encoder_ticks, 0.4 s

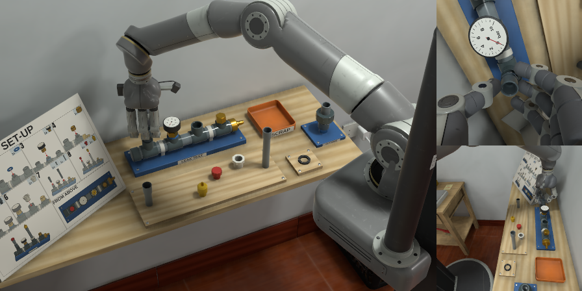R joints -5 67 21 57 -41 70 -135, 756 186 118, 0 0 -100, -78 63 0, 24, tips 0 -24 175, 30 15 177, 0 23 178, -30 14 177. Torso joints 874. Base. Camera -484 941 1395, 56 -46 -68, -64 -77 -1
1989,2809,2282,2701,1577,2839,517,24,0,-24,175,30,15,177,0,23,178,-30,14,177,874,0,0,2048

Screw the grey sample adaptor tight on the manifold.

1981,2804,2265,2704,1595,2835,613,6,0,1,165,30,3,173,0,6,172,-30,1,173,874,0,0,2048
